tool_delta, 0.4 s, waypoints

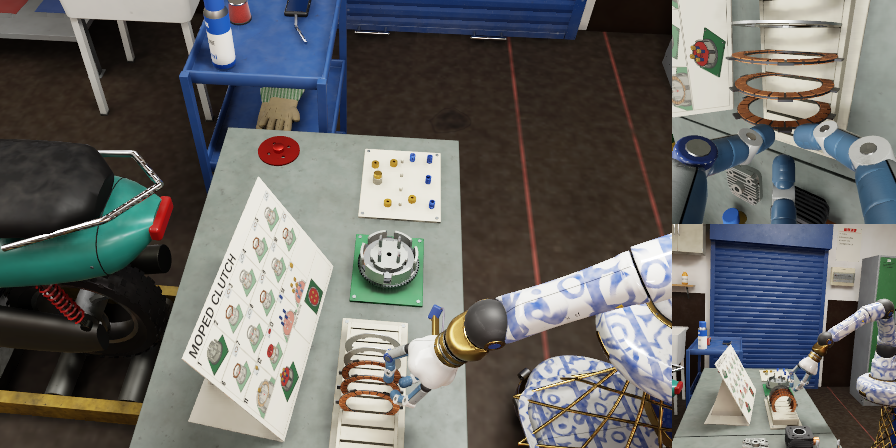R 94 1062 532, -49 87 5, 70 43 -56, 18, tips 0 -17 147, 15 9 146, -15 8 146. Base. Camera 1212, -1 76 65, 100 1 0

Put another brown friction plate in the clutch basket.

R501501537500499500501t500501500i499499500m499500500 B500500500
